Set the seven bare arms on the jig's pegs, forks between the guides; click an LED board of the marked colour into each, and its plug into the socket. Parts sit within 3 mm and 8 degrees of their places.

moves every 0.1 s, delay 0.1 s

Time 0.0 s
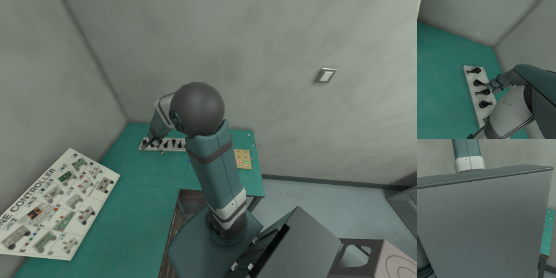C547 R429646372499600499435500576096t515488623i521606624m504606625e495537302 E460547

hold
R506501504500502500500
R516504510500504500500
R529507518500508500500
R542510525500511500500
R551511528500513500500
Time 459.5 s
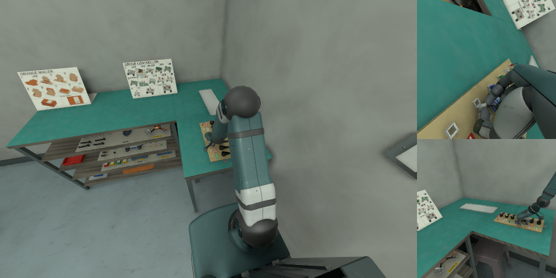C549 R504684399518598512452498588000t518535606i519554606m507543568e521555328 E486549

Rm500500497
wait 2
Ri500496499m500501498
Rt500506497i500495498
R500500500500502501500
R501499499498505504500t500504498i500497499m500501499
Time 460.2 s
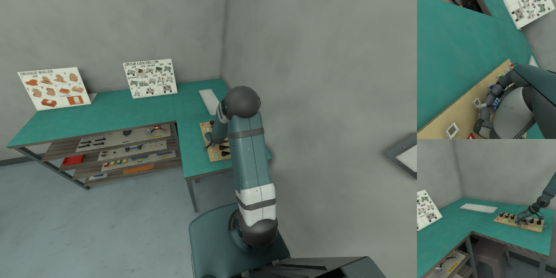C549 R504684399518598512452498588000t518535606i519554607m507544564e521555328 E486549

R501499498497508506500t501503499i500498499m500501500
R501499498497509507500m500500501
R501500498498508505500
R501500499499504503500m500499502
Rt501504498
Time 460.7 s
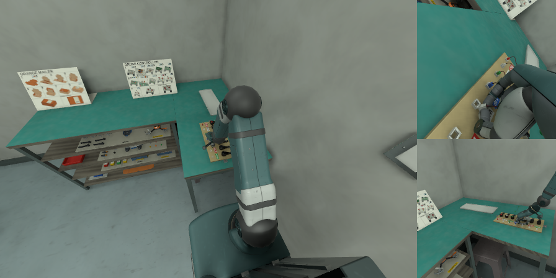C549 R504683398509599506464497593000t517535606i519554607m507545564e522554327 E486549

hold
Ri501497498m500501499
R500500499t501505498
R499500499499501501500
R498500499499502502500i500496499
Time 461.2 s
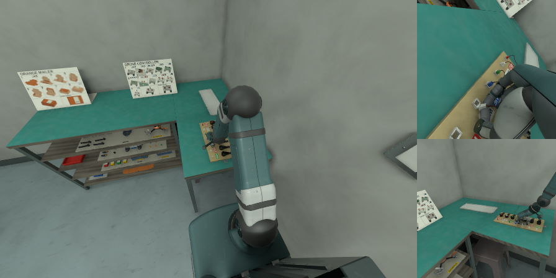C549 R504683397509599506465497594000t517536606i519554607m507545564e522554327 E486549

R498500499499502502500m500500499
R498500498500502502500t502506497i501495498
R498500498500502502500
R498500498499502502500
R498500498499502502500t504506497i501495497
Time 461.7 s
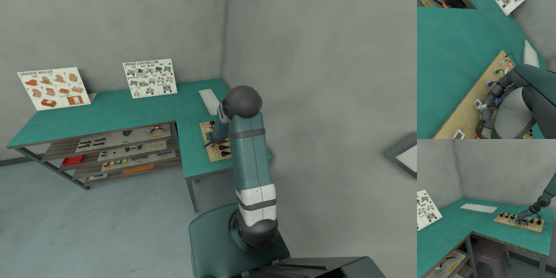C549 R503683397506600505469497595000t515536606i519554607m507545563e522554327 E486549

R498500498500502502500
R498500499500501501500
R499500499499501501500
R500498499499502501500
R500496500499504503500
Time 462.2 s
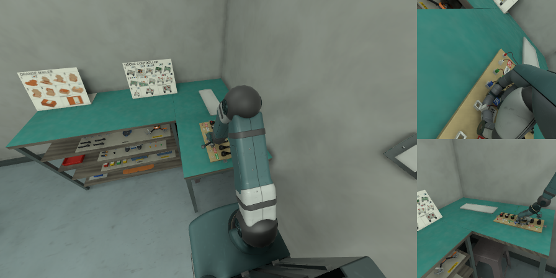C549 R502683397503600504472497596000t513536606i520554607m507545563e522554327 E486549

R499495500500505503500
R500497501500504503500t502505498i500496499
hold
R501499500
R501499500t500504499i500497499
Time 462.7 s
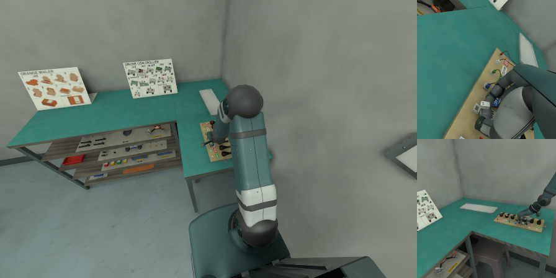C549 R502682397499600503478497598000t518539605i520551606m507545563e522553326 E486549

hold
Ri501496498
Rt501505498
Ri501496498
Rt501502499i500499499m500499502
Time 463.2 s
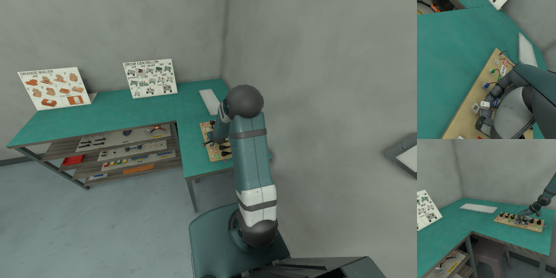C549 R503682397499600503478497598000t517540605i520550606m507545563e523553326 E486549

Rt500496501i499506501m500499507
Rt500491501i498512501
Rt500491502i498511501m499500506
Rt500494501m499500506
Rt500498500m500499504
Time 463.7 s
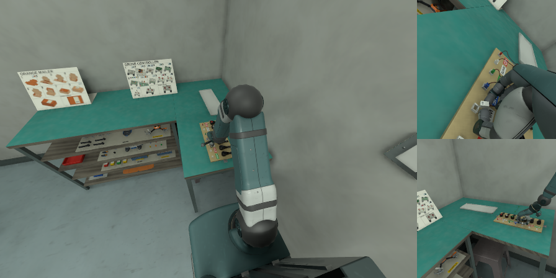C549 R503682397499600503478497597005t517532607i518562608m506544570e523553326 E486549

Rm500500502
Rm500500501
R500501500500498499500
R501503500500496497500
R501504501501494495500
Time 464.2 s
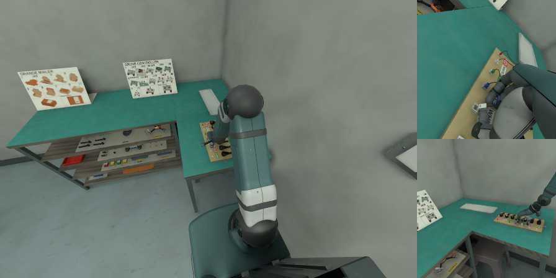C549 R503682397501600503476497597006t517531606i518563608m506543574e522553326 E486549

R501503501502493494500
R500502501501495496500
R500501500
R500500500
hold
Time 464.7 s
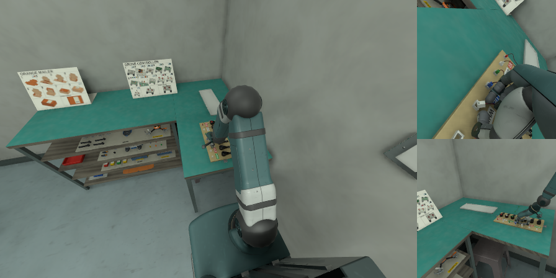C549 R503683397506600505468498595006t517531606i518563608m506543574e522554327 E486549

hold
hold
R498500500496498498500t500502499i500498499
R497500500491496495500t501504498i501496498m500500498
R496500500488495495500t500501499i500499499m500501500
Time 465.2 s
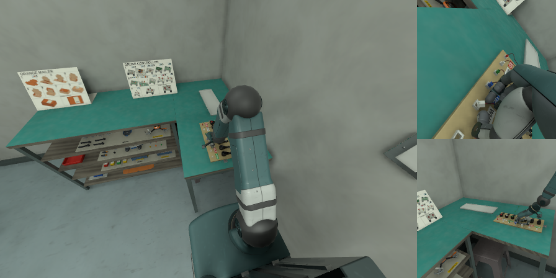C549 R503683397508600501467502594005t517532606i518562608m506543574e522554327 E486549

R496499500489495495500t500499501i500500501m500500501
hold
R499500500498499499500t500499501m500500501
hold
R500500501
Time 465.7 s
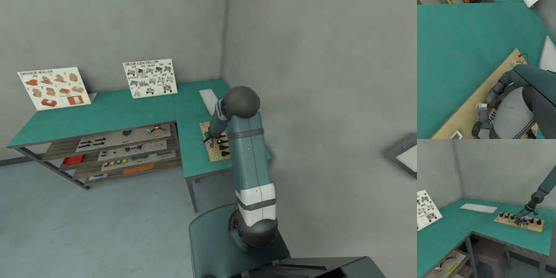C549 R502683397514598489462515591005t518532607i518562608m506543574e521555328 E486549

hold
Rt500505500i500495500
R499500501
R499501501i501495500
R499501500i501494500
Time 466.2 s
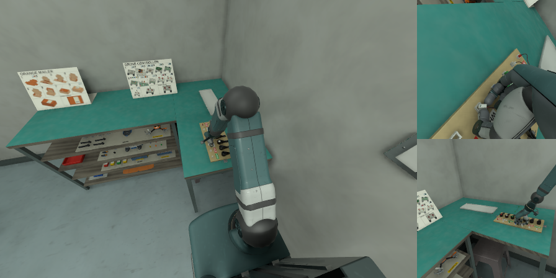C549 R502683397514598490462515591000t517535607i518558608m506543574e521555328 E486549

Rt500497500i501495500
Ri500497499
Rt500502498i500497498m500500499
Rt501506497i501496497m500500497
Rt501507497i501494497
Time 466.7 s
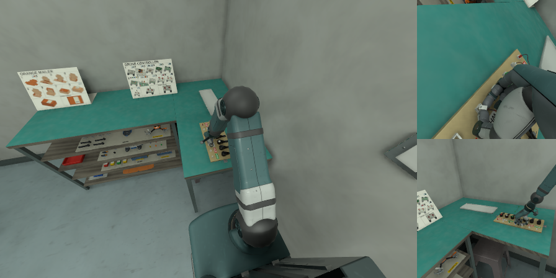C549 R501683397514598490462515591000t517533607i519554608m506543574e521555328 E486549

Rm500500497
Rt501506498m500500497
R501499500501499500500m500500497
R502497500503499500500m500500497
R504496501507497500500
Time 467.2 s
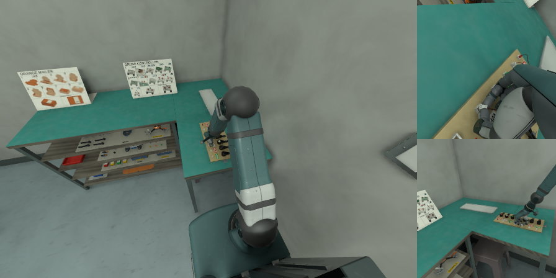C549 R502683397514599491461514591000t518535606i519554608m506544569e521555327 E486549

R506497501512495499500m500500497
R507499501514495499500
R505503501510497499500
R503505501505498499500m500500497
R501504500
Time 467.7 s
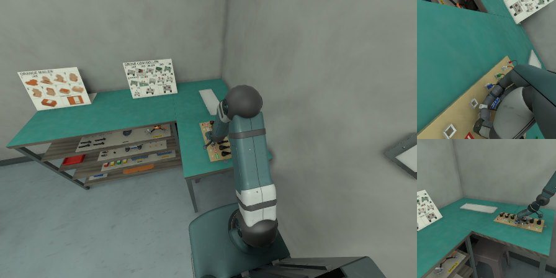C549 R504682398515598509456499590000t518536606i519553608m506544566e522554327 E486549

R500501500501500500500
Rm500501499
hold
R500500500
R499501500
hold
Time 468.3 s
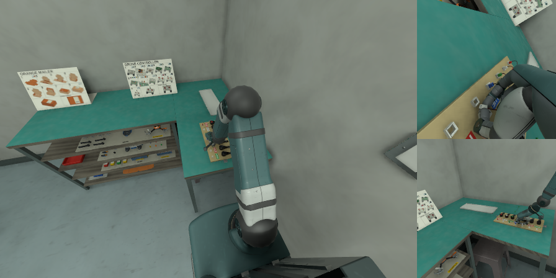C549 R504683398516598511455497589000t518536606i519553608m507545563e522555328 E486549

R498501500
R498500499
R498500499499501501500
R498500499
R498500500
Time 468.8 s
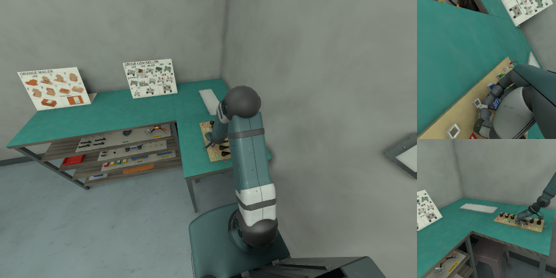C549 R504683398515598510456498590000t518536606i519553608m507545563e522555328 E486549

R498500499500500501500
R497499499
hold
R498500500
R498500500
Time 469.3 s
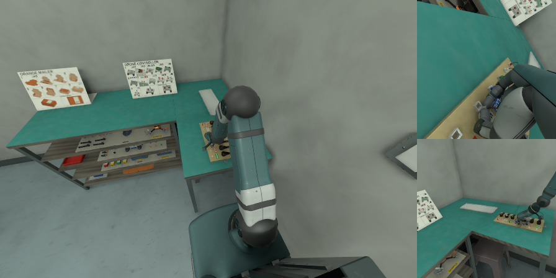C549 R502683398514599510456497590000t517535607i519553608m507545563e521554327 E486549

hold
R500499500499502501500
R501498500498506504500
R502497499498509506500t502507497i502493496
R503496499498509506500
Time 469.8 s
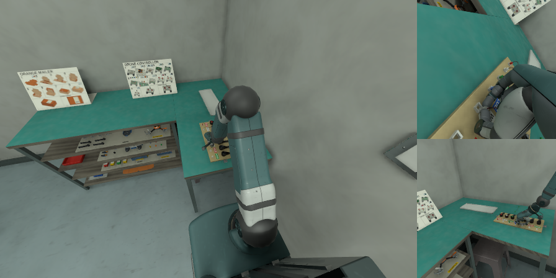C549 R502683398512599508459498591000t517535607i519553608m507545563e521554327 E486549

R502496499498509506500
R501498499498511508500
R500499499498510507500
R500500499499506504500
R500500500
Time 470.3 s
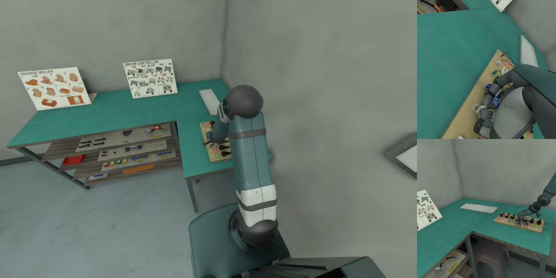C549 R502682397499600503477497597000t517536607i521553608m507545563e522553326 E486549

hold
hold
hold
hold
hold
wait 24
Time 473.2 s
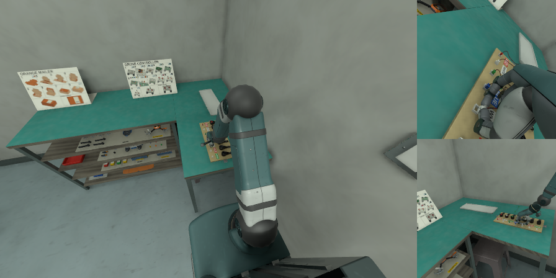C549 R502682397499600503478497598000t517536607i521553608m507545563e522553326 E486549

hold
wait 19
R500500499501504503500
R500501499502507506500
R500502499502506505500
R499503500
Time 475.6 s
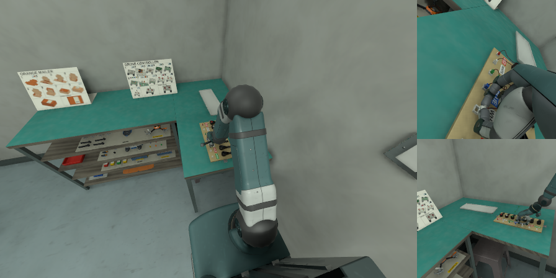C549 R502682397494600505484494599000t517536607i521553608m507545563e522554327 E486549

R499503500
R499503500
R499503500500500500500
R499502499
R498501499
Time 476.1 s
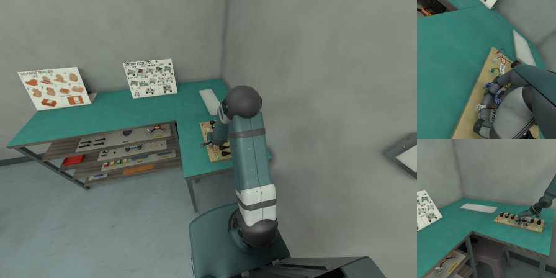C549 R501683397493600505485494599000t518536606i521553608m507545563e522554327 E486549

R497501499
R497502499500500500500
R497502499
hold
hold
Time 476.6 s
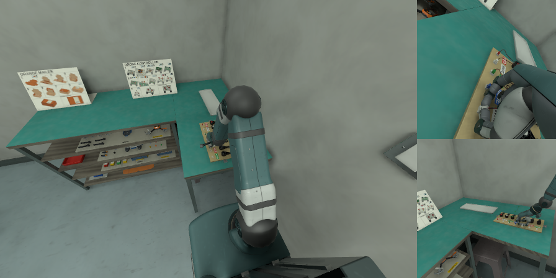C549 R500683396492600505485494599000t517536606i521553608m507545563e521554327 E486549

hold
hold
hold
hold
hold
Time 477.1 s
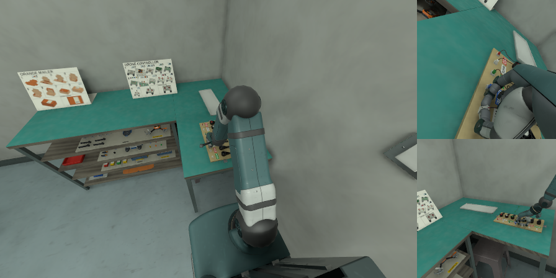C549 R500683396492600505485494599000t517536606i521553608m507545563e521554327 E486549

hold
R501501500
R503501501
hold
hold
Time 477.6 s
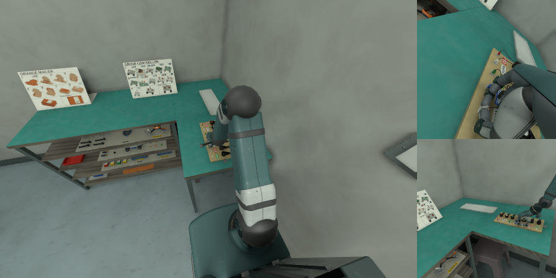C549 R501683397492600505485494599000t517536606i521553608m507545563e522554327 E486549

hold
R500500500
Ri499494496
Rt501503498i499498497m500499504
Rt501500500i499504499m500500507
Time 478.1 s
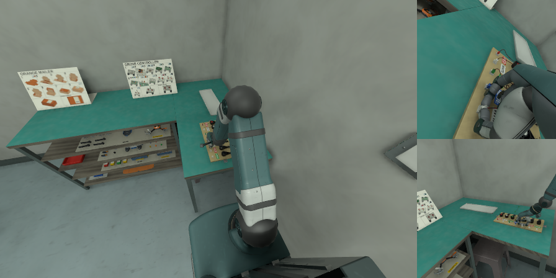C549 R501683396493600505485494599000t517536606i521553608m507545563e522554327 E486549

Rt500498500i499507500m500499510
Rt500497500i499507500
Ri498505500m500500505
Ri499502500
hold
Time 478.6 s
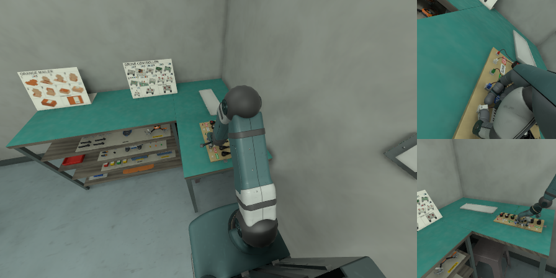C549 R501683396493600505485494599004t518533606i518561608m507544574e522554327 E486549

Ri500499500
hold
hold
hold
hold
hold
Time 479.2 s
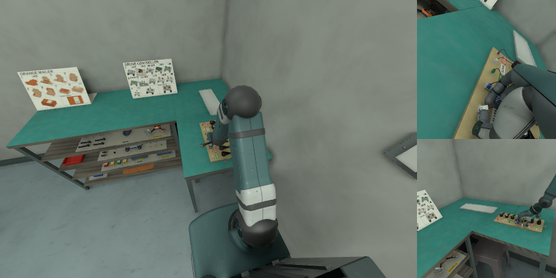C549 R501683396493600505485494599004t518533606i518561608m507544574e522554327 E486549

hold
hold
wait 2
R500500500500494495500t500499500i500501500
R500500501500489491500
R500500501500488490500
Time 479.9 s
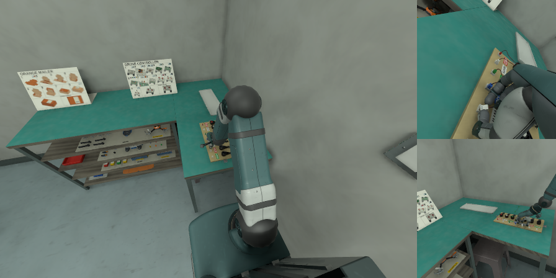C549 R501683396497600505479495598004t518533606i518561608m507544574e522554327 E486549

R500500500499489491500
R500499501499489491500
R500499501500489492500
R500500500500488491500
R501500500500488491500
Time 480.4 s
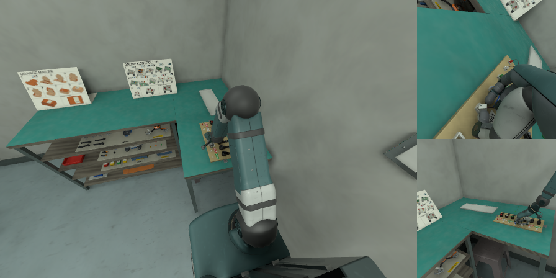C549 R502683397512599506459500591005t517532606i518562608m507544574e521554327 E486549

R500500500500492494500
R500500500
hold
hold
R500500500499501500500
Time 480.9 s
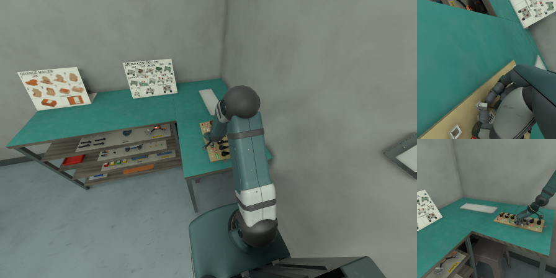C549 R502683397519598507451503587005t517532606i518562608m507544574e521554327 E486549

R500500500496503501500
R499500501493506502500
R499500501491508503500
R499500501491507503500
R500500500495504501500
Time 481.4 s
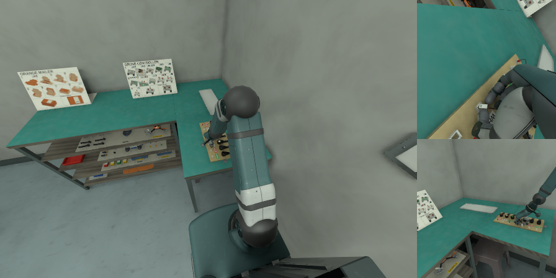C549 R502683397516599495458511590005t517532606i518562608m507544574e521554327 E486549

R500500500498502501500
hold
R500500500500500500500
Rt500505500i500495500
hold
Ri501495500
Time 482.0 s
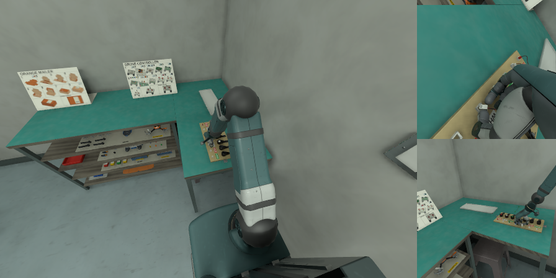C549 R502683397515599492460514591002t517534606i518560608m507544574e521555327 E486549

Ri501495500
Rt500497500i501495500
Rt500498499i500499499
Rt500501499i500498498m500500498
Rt501505498i501496497m500500497
